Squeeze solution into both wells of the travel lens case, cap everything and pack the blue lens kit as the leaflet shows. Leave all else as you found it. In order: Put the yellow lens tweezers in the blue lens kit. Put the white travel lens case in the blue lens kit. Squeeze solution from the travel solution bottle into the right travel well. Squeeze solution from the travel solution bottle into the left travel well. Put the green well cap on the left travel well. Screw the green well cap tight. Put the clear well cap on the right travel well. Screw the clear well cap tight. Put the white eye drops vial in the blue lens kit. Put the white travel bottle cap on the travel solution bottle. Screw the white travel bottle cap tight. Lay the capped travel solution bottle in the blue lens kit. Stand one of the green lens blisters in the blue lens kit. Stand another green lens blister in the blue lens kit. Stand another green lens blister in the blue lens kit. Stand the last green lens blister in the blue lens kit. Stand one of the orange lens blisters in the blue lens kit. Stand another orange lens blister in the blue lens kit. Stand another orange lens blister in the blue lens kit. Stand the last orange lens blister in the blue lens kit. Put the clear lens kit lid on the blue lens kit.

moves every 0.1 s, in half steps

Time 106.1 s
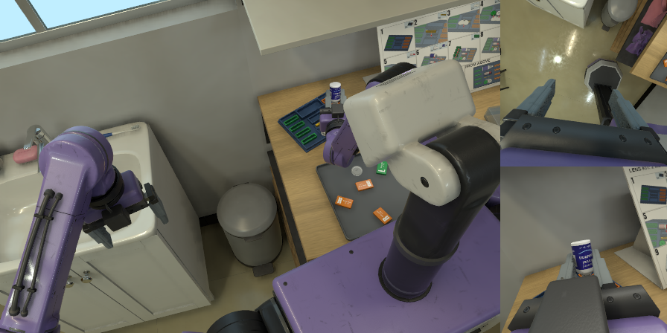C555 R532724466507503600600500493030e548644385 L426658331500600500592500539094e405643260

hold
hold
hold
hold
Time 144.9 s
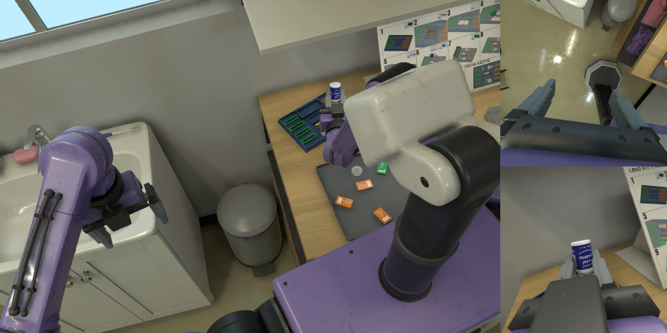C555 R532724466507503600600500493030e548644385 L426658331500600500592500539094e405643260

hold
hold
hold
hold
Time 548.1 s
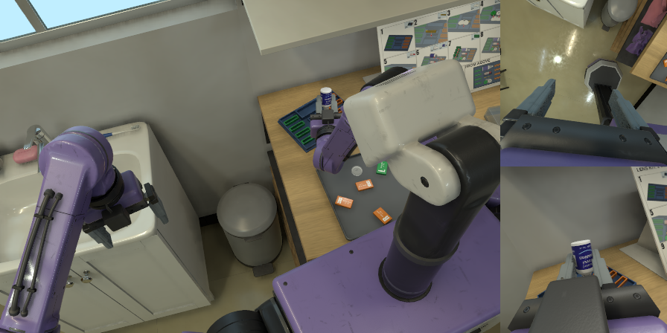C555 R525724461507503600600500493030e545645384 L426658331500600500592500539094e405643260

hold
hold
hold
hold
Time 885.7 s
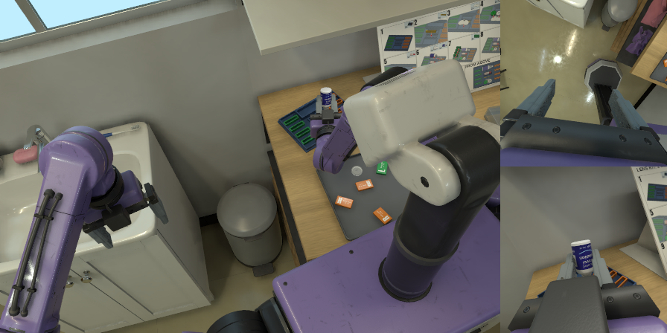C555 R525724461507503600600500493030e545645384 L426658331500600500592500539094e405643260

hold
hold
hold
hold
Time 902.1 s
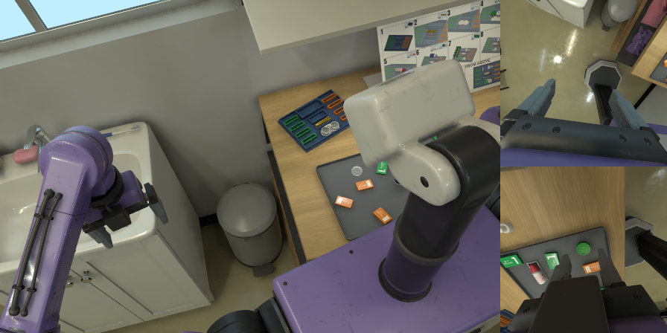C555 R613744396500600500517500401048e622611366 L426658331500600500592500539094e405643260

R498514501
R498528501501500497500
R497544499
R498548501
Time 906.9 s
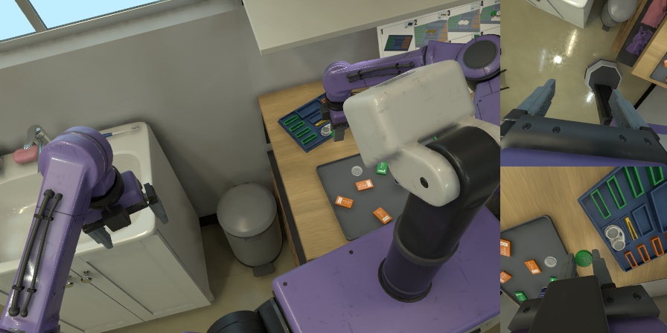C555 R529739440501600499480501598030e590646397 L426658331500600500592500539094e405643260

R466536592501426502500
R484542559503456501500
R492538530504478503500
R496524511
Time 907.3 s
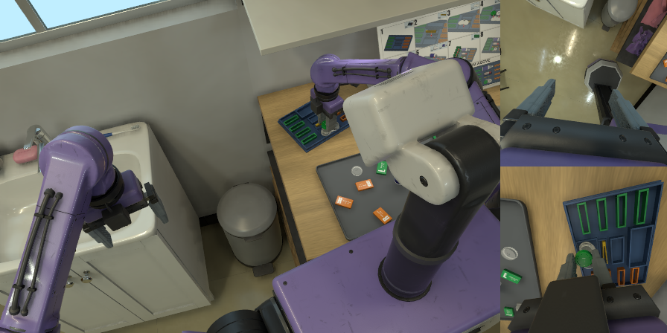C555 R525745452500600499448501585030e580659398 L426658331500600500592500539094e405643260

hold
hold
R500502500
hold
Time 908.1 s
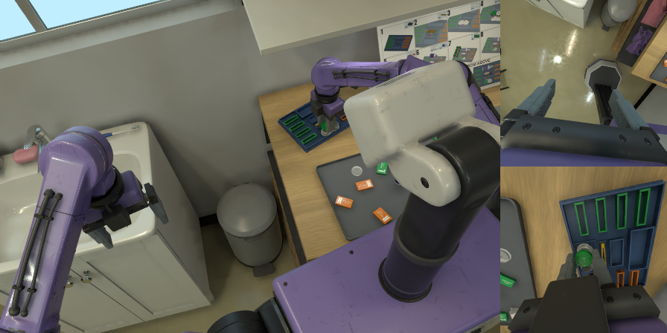C555 R525747453500600500447500585030e580660398 L426657331500600500592500539094e405643260

R499516503
R498516501
R500516500
R502514499
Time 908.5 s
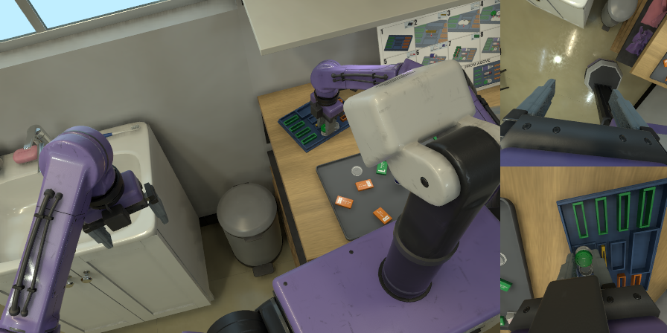C555 R524750453500600500447500585030e578662398 L426658331500600500592500539094e405643260

R502510499
R500504500
hold
hold
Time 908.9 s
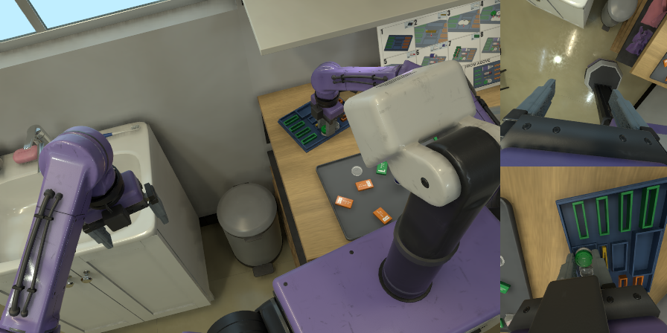C555 R525751453500600500447500585030e578662398 L426657331500600500592500539094e405643260

R500502500500500500505
hold
hold
hold
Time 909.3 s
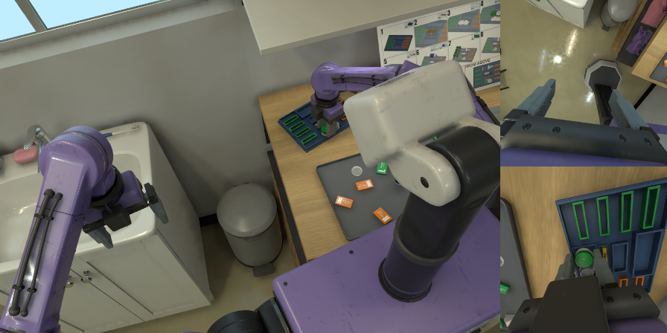C555 R525752453500600500447500585035e578663398 L426658331500600500592500539094e405643260

hold
hold
hold
hold
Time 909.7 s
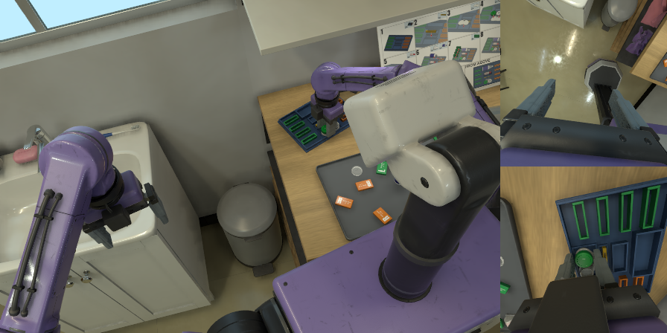C555 R525752453500600500447500585035e578663398 L426658331500600500592500539094e405643260

R500482500500494500500
R500468500500480500500
R500470500500446500500
R499484498500410500472e510508502
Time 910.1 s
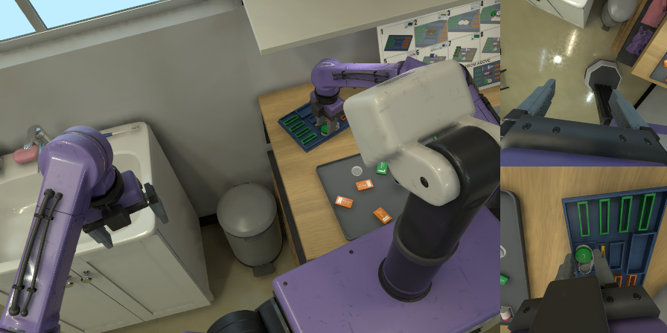C555 R525747453500600500437500577035e580660398 L426658331500600500592500539094e405643260

R499496498500386500500e512518501
R500500500500376500500
R500500500500374500500
R500498500500374500500
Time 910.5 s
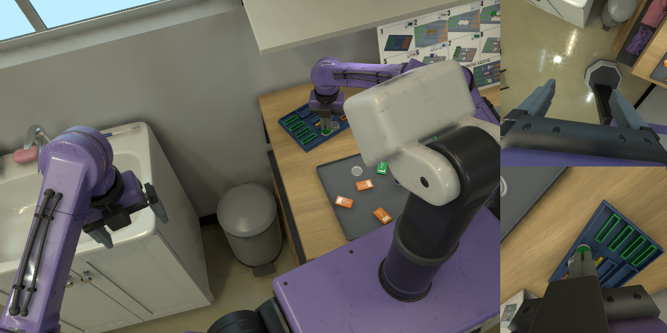C555 R524747453500600500401500514004e581663398 L426658331500600500592500539094e405643260

R499498498500384500500
R499498498500400500500e508512498
R500500500500426500500
R500500500500452500500
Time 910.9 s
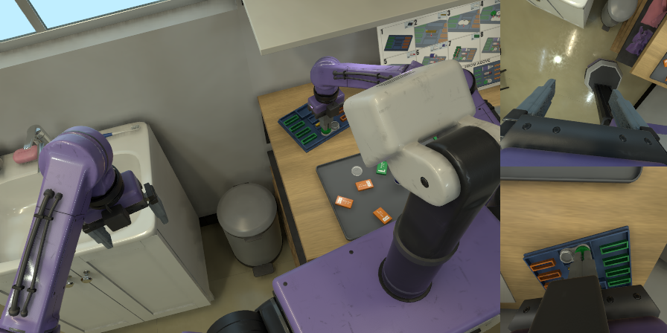C555 R524747453500600500412500452004e582665398 L426657331500600500592500539094e405643260

R502500499500474500500
hold
hold
hold
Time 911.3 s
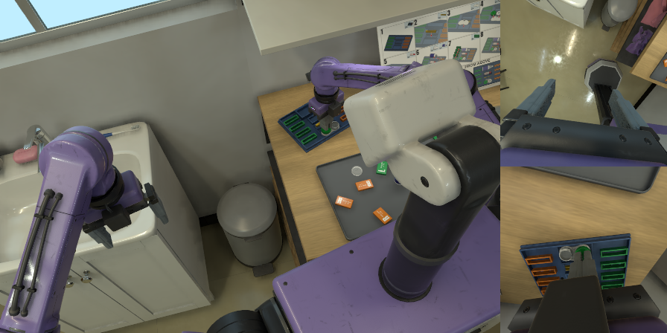C555 R524747453500600500419500442004e582665398 L426658331500600500592500539094e405643260

hold
R502506504
R500514504
R500518504
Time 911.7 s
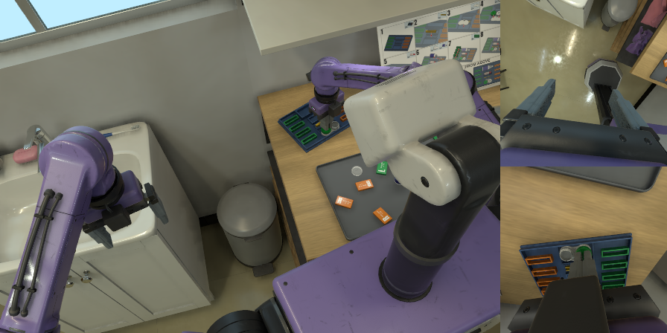C555 R525748453500600500418500442004e582666398 L426657331500600500592500539094e405643260

R501518502500504500500
R500512500500526500500
R499506498500552500500
R499504498500582500500e497494499
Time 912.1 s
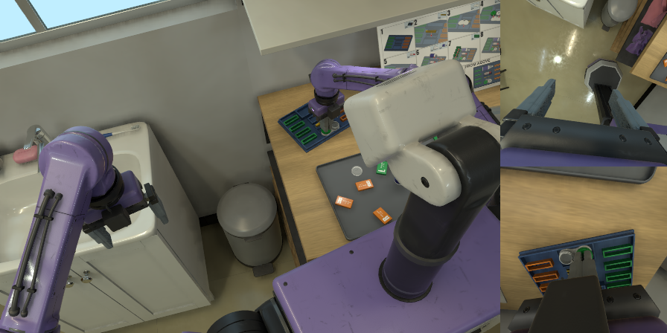C555 R525749454500600500411500454004e581666398 L426657331500600500592500539094e405643260

R500504500500604500500
R500504500500616500500
R500504500500620500500e496490500
R500504500500620500500
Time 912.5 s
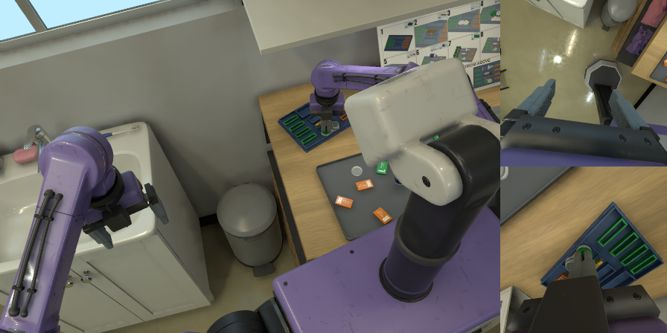C555 R525749454500600500402500520004e580664398 L426657331500600500592500539094e405643260

R500504500500620500500
R498504501500622500500
R498504501500622500500e493490499
R498504501500622500500
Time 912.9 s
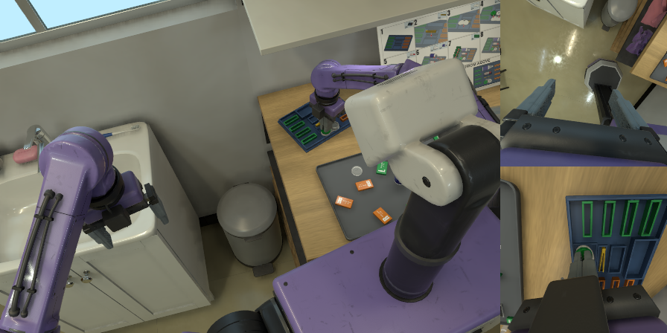C555 R525750454500600500442500581004e578662398 L426657331500600500592500539094e405643260

R499504498500620500500
R500504500500620500500
R498504501500622500500e488490499
R498504501498622501500
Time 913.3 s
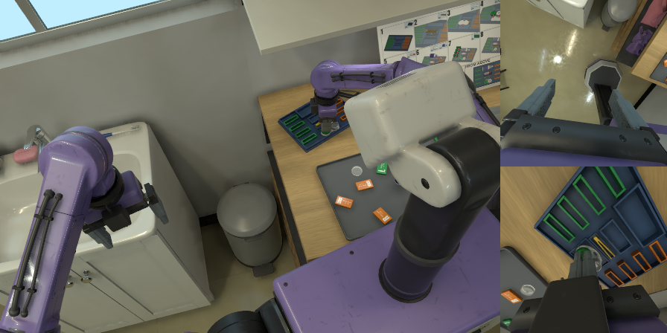C555 R525750453500600500503500600004e577659398 L426657331500600500592500539094e405643260

R498504501498622501500
R500504500500620500500
R500504500500618500500
R500504500500620500500e488488497
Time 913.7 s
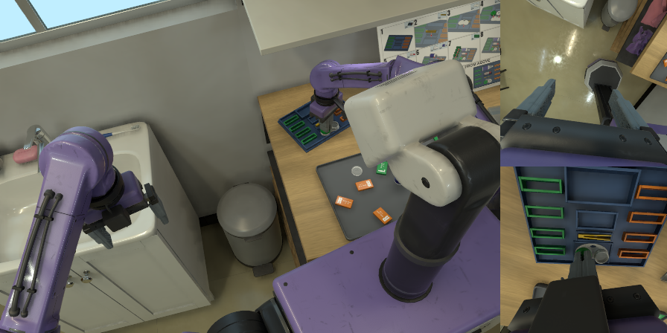C555 R524750453500600500577500564004e574657397 L426657331500600500592500539094e405643260

R501504502500620500500
R501504502500620500500
R501504502500620500500
R501504502500622500500e487490495
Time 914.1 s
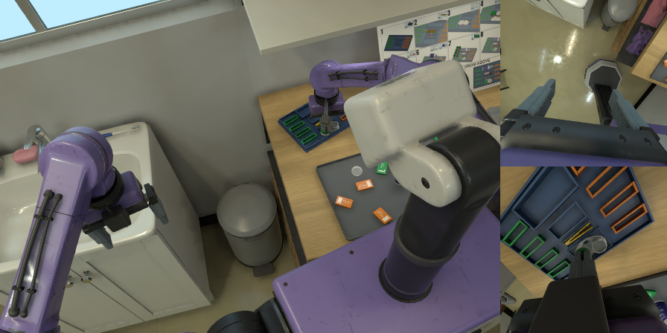C555 R524750453500600500600500505004e571655397 L426657331500600500592500539094e405643260

R501504502500622500500
R503504501500622500500
R503504501500620500500
R503504501499622498500
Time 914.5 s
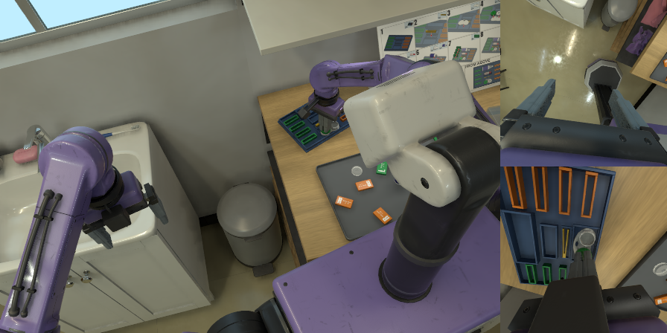C555 R524750453500600500570500428004e568652396 L426657331500600500592500539094e405643260

R502504499499618498500e482496495
R502504499499604498500
R502504499500584500500
R504504500500552500500
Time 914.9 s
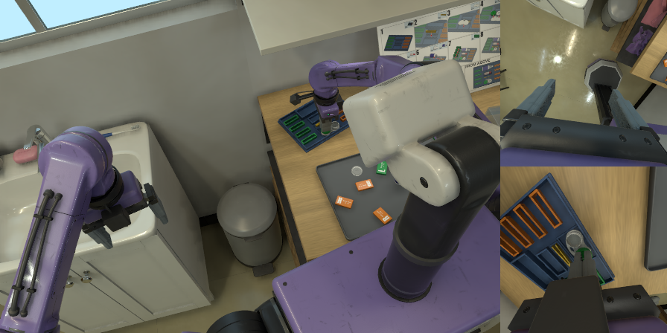C555 R524750454500600500512500401004e565651395 L426658331500600500592500539094e405643260

R504504498500526500500
hold
hold
hold
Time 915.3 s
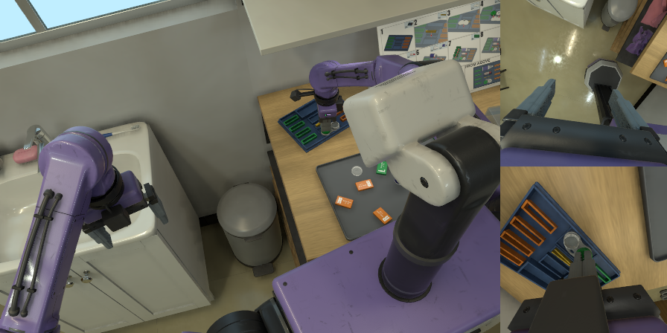C555 R524750454500600500500500400004e565651395 L426658331500600500592500539094e405643260

hold
hold
hold
hold
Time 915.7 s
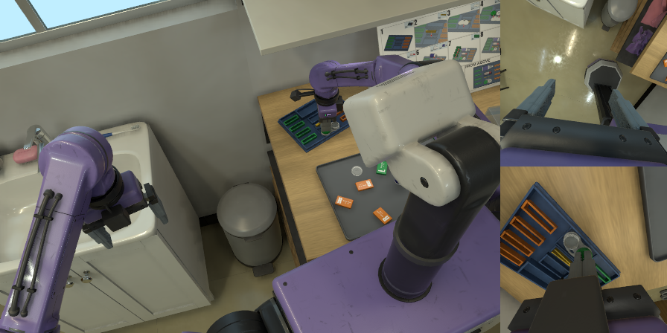C555 R524750454500600500500500400004e565651395 L426658331500600500592500539094e405643260

R504486498
R501468493499496498508
R490458465500472500500
R480460430500444500510
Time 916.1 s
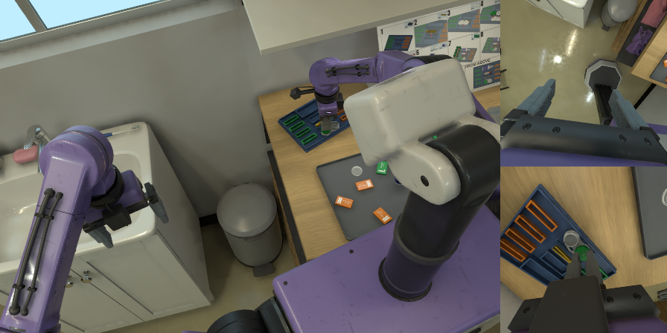C555 R524746452500600500505500400012e565646394 L426658331500600500592500539094e405643260

R481456400500418500500e528414484
R489450388500404500509
R510458387498392501500
R534476391497386499510e566438486
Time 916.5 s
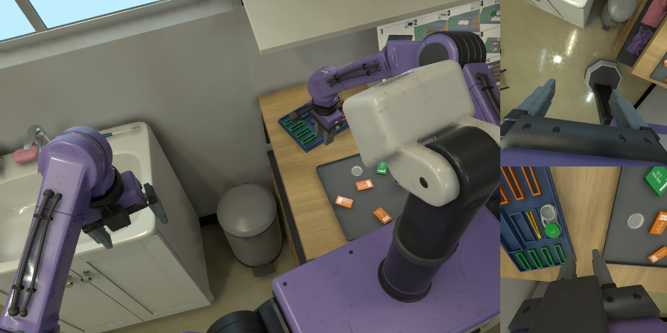C555 R522738433500600501557501418031e571630390 L426658331500600500592500539094e405643260

R566492402497384499500e587456492
R586500417497388499507e601470494
R591516436498402501500e597488498
R581530452500422500500e579506502
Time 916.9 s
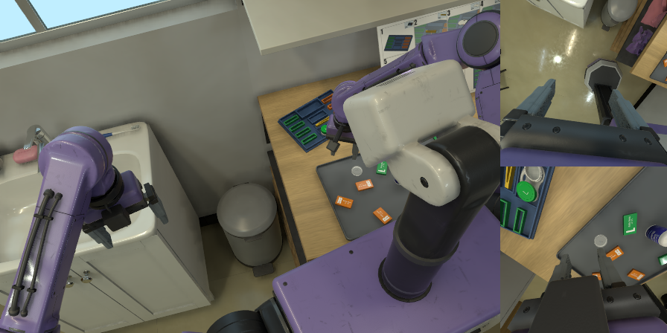C555 R535737418500600500596500473048e588623389 L426658331500600500592500539094e405643260

R555538471499452498500
R529534486499476498500
R509522496
R502510499
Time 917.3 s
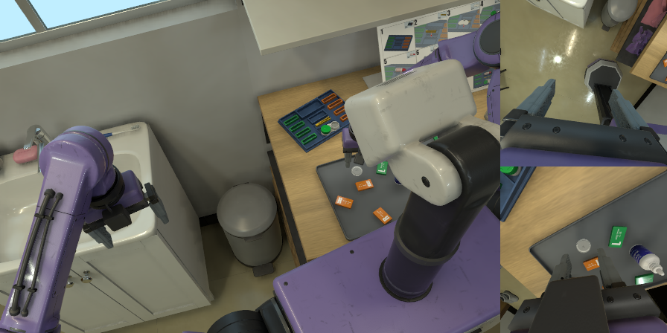C555 R542743414500600500600500495048e593626390 L426658331500600500592500539094e405643260

hold
hold
R501514502
R500528504500502500500
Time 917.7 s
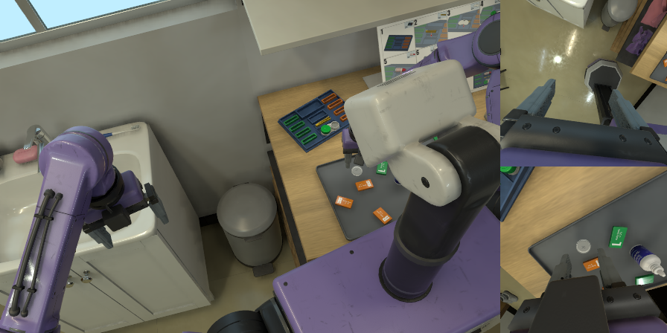C555 R542744414500600500600500495048e593626390 L426657331500600500592500539094e405643260

R500544504
R502548504
R503542501
R502530499
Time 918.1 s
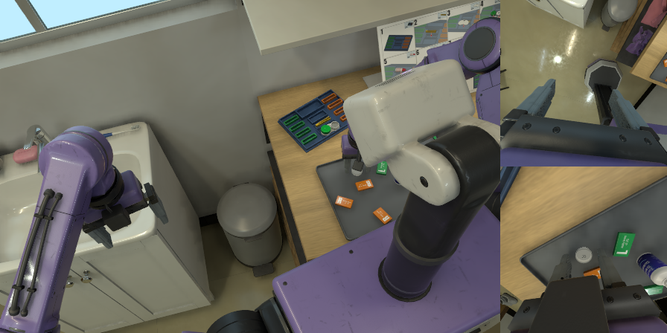C555 R543752415500600500600500494048e589631393 L426658331500600500592500539094e405643260

R500516500
R500508500
hold
hold
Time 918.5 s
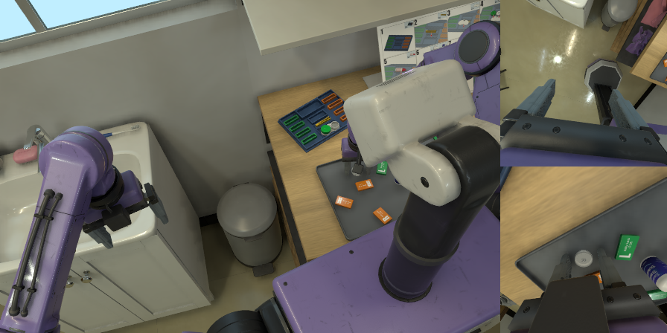C555 R543754415500600500600500494048e588632393 L426658331500600500592500539094e405643260

hold
R500500500500500500497
hold
R500500500500500500497
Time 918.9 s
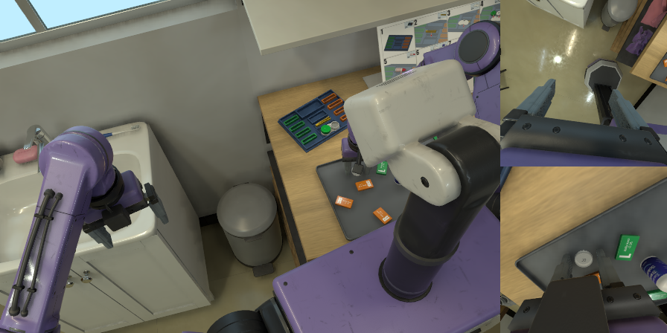C555 R543754415500600500600500494045e588632393 L426658331500600500592500539094e405643260

hold
R500498500500500500497
hold
R500500500500500500497
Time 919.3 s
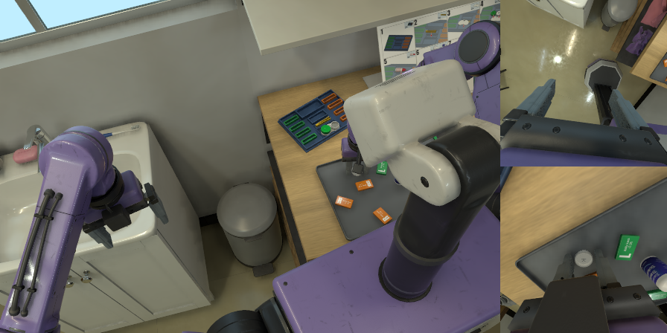C555 R543754415500600500600500494039e588632393 L426658331500600500592500539094e405643260

hold
R500500500500500500497
hold
R500500500500500500497
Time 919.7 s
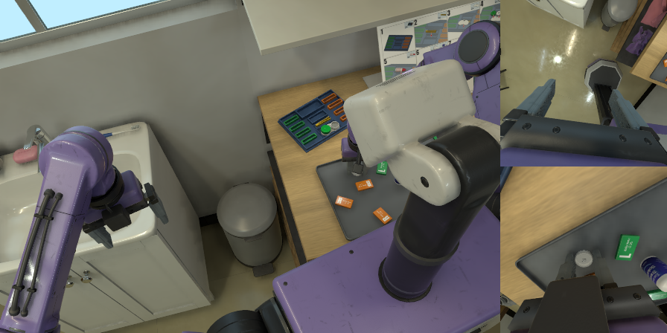C555 R543754415500600500600500494033e588632393 L426658331500600500592500539094e405643260

hold
R500500500500500500497
hold
hold
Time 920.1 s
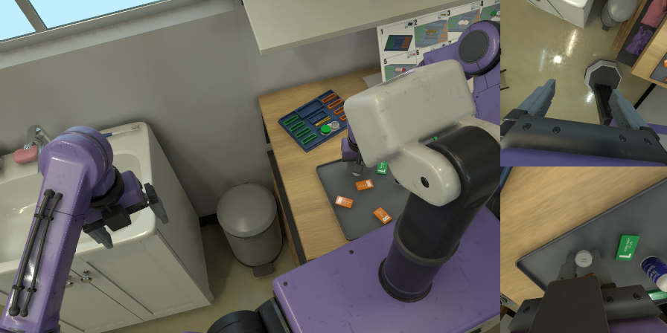C555 R542754415500600500600500494030e588632393 L426658331500600500592500539094e405643260

hold
R500480500e515490495
R500456504500494500500e526478490
R494434525500466500500e542484491
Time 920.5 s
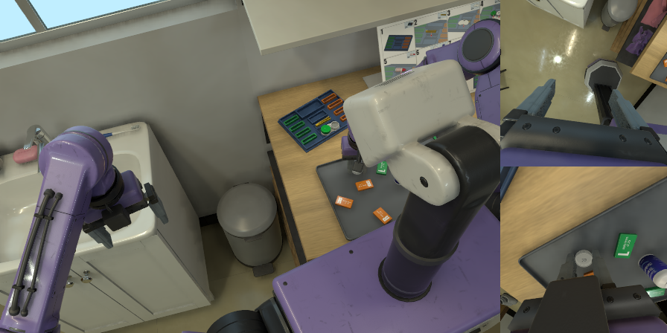C555 R543751415500600500600500495030e590631392 L426658331500600500592500539094e405643260

R488428545500430500500e547502497
R484444568500400500500e542530509
R481466580500384500500e526548517
R481486585499376498500e508560521
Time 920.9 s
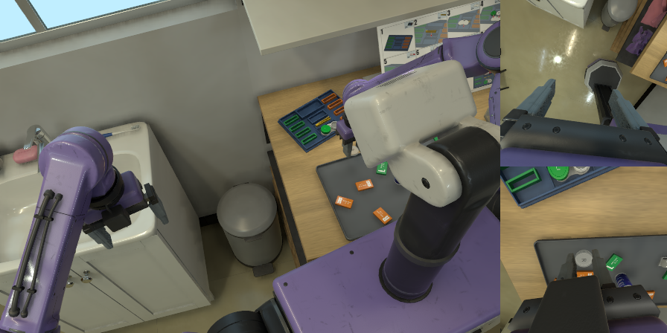C555 R540741425500600500588500547030e597634393 L426657331500600500592500539094e405643260

R479494586499374498500e494564520
R478508584500374500500e484570521
R478522584501374502500e472574520
R480524583501374502500e464574517
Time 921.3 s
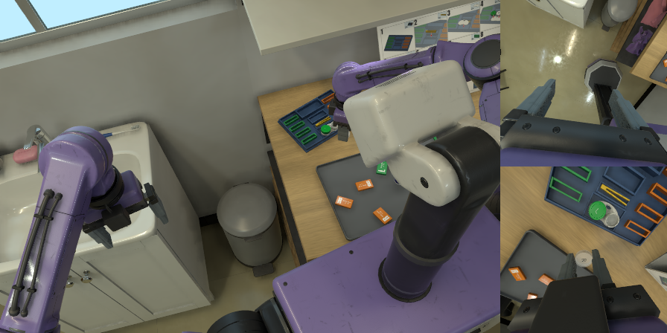C555 R536741441500600499529501596030e595646397 L426657331500600500592500539094e405643260

R480518583503376501500e458572514
R481506576503386501500
R482502564503404501500
R489510541503436501500
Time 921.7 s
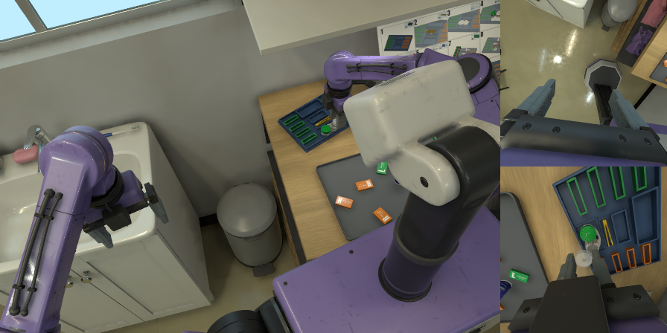C555 R533743454500600499459501591030e587657399 L426658331500600500592500539094e405643260

R492522521503468501500
R496520506
hold
R498502501
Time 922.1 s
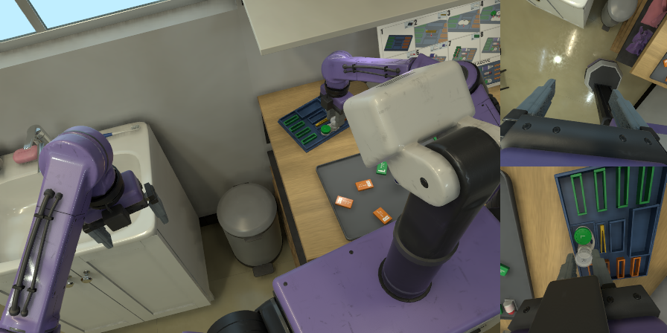C555 R532746457500600500447500585030e584661399 L426658331500600500592500539094e405643260

hold
hold
R500506500
R499510503
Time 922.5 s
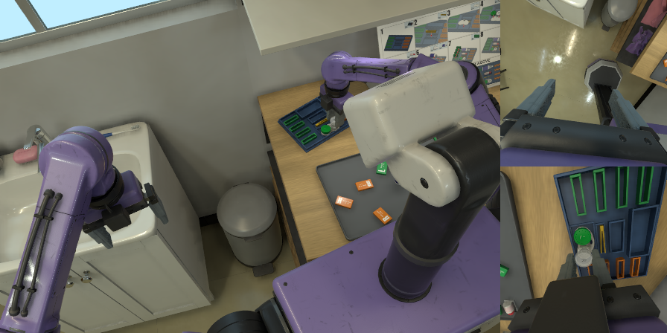C555 R532747457500600500447500585030e584661399 L426658331500600500592500539094e405643260

R499514503
R498516501
R500518500
R502516499
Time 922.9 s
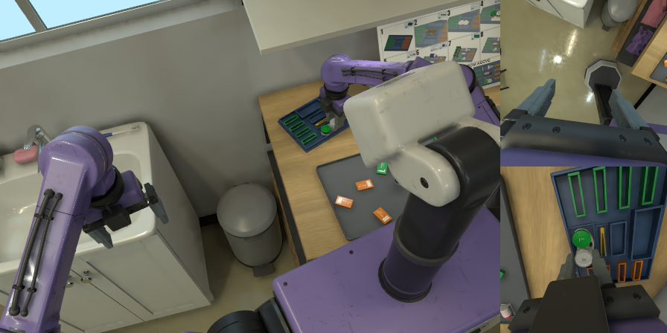C555 R532749457500600500447500585030e583663398 L426658331500600500592500539094e405643260

R502512499
R500508500
hold
hold
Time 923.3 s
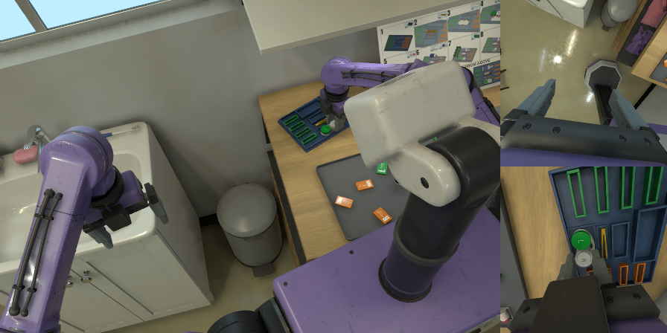C555 R532751457500600500447500585030e582664398 L426657331500600500592500539094e405643260

hold
R500500500497500499505
hold
hold
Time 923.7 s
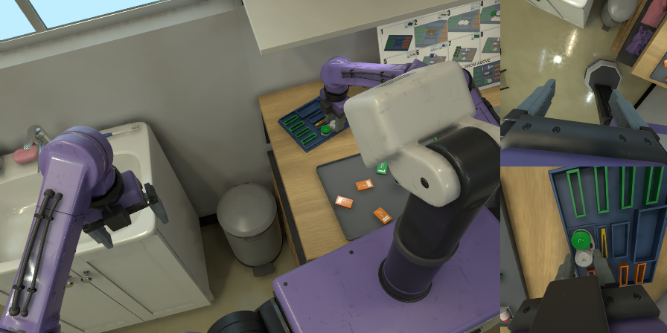C555 R532751457500600499447501585035e582664398 L426657331500600500592500539094e405643260

R500500500
hold
hold
hold
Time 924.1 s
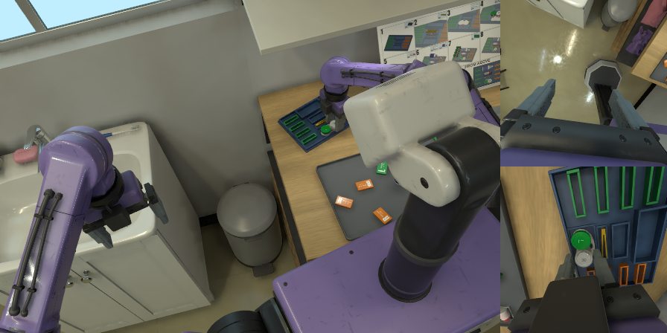C555 R532751457500600499447501585035e581664398 L426657331500600500592500539094e405643260

hold
R500484500500494500500
R500470500500482500500
R500470500501450502500
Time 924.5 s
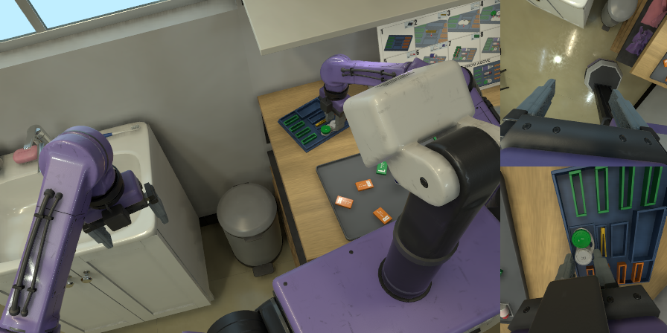C555 R532749458500600499443501582035e582663398 L426658331500600500592500539094e405643260

R501484497501414502472
R502494499501390502500e515510499
R499500498500380500500
R500500500500378500500
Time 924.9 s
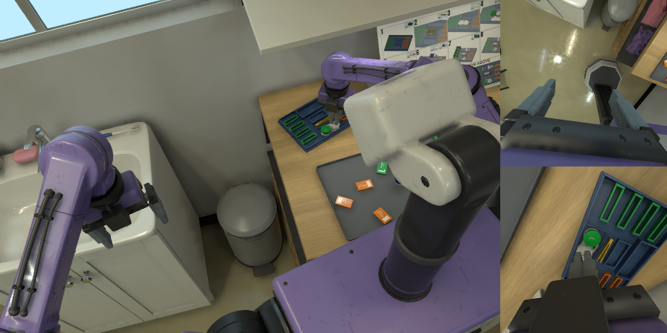C555 R532747457500600499410500544004e584663399 L426657331500600500592500539094e405643260

R500500500502378499500e507518501
R502498499500388500500
R501498497501404502500
R500498500501430502500
